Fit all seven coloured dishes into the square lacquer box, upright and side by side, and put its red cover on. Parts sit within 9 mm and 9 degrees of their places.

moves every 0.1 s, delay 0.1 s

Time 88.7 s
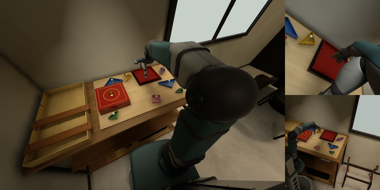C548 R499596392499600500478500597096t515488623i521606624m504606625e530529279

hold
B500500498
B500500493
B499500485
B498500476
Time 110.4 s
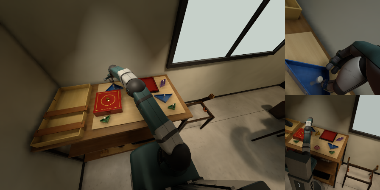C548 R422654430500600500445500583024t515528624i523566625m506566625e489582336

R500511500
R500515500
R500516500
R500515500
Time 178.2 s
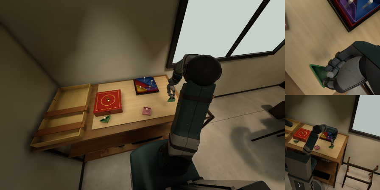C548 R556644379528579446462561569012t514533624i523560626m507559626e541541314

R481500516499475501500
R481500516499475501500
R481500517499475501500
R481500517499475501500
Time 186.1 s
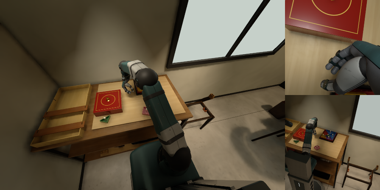C548 R469651393556576467432565533023t515528625i524566626m506566625e501562330

R480500478502534498500
R480500477502533498500
R481499476502533498500
R481500476502534498500
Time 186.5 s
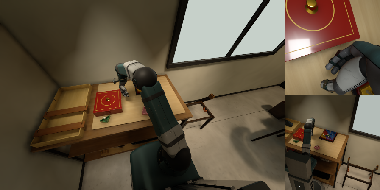C548 R460651383537576446457566562023t515528625i524566626m506566625e499558325

R481500476503534499500
R481500475503533499500
R481499474502533499500
R480499473502534499500
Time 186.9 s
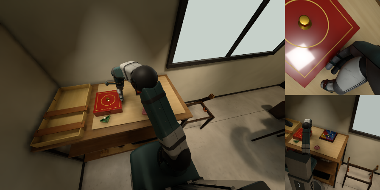C548 R451651372510577437492564577023t515528625i524566626m506566625e498552318

R480499473502534499500
R480500472502534499500
R479500471502533500500
R478500470502533500500
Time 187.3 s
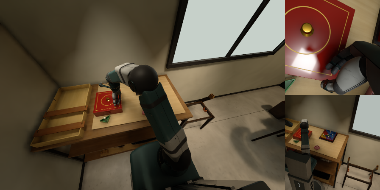C548 R441651360480579442529561573023t515528625i524566626m506566625e497547310

R478499469502534500500
R478500469501534500500
R477500468501533500500
R477501468501533501500
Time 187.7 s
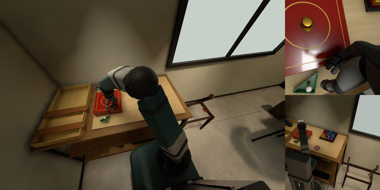C548 R431651348456580459560560553023t515528625i524566626m506566625e495544302

R480505473501528501500
R487513482500519501500
R493515491500510500500
hold
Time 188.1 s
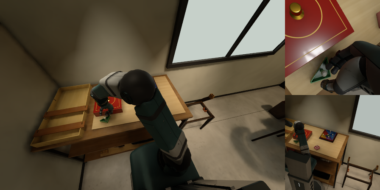C548 R424655340445580475572560533023t515528625i524566626m506566625e492544298

hold
hold
hold
R500506500
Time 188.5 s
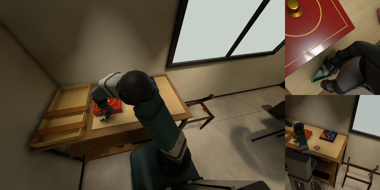C548 R424655340445580475573560533023t515528625i524566626m506566625e492544298

R500511499
R500515499
R500516500
R500515500
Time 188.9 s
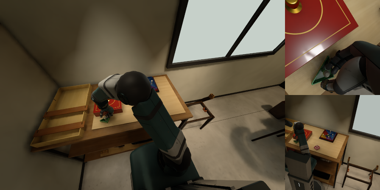C548 R424661340445580475573560533023t515528625i524566626m506566625e490546300

R500513500
R500508500
hold
hold
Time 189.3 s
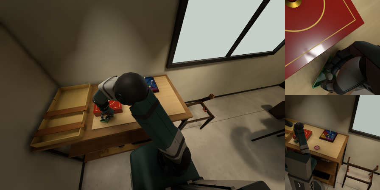C548 R424664340445580475573560533023t515528625i524566626m506565625e488548301

R500501499t500506500i500494500m500496501
hold
R500502500i500494500m500495500
R500502500500499500500t500501499i500493499m500494499
R501502500i500494499m500494499
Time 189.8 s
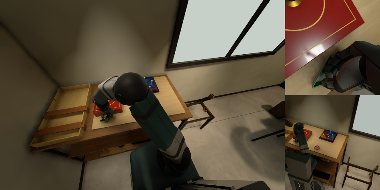C548 R424665340445580475573560533014t515531625i524560626m506561626e488548301

R501502500i500499500m500495500
R500502500m500495500
R500502499t500502500i499499500m500499500
Rt500503499
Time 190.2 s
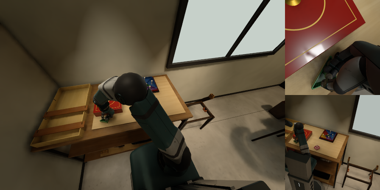C548 R424665340445580475572560534013t515529625i524557626m506556626e488548301

R500502500
Rt500504499
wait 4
R500492500
R500482500
